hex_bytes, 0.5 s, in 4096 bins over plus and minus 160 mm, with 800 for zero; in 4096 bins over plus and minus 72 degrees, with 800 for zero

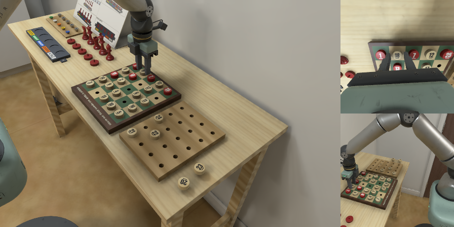R -80 545 833, 0 100 0, 69 0 -72, 37. Camera 588, 2 68 74, 100 -4 0

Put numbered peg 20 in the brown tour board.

6F89F96C28008048C1A9B
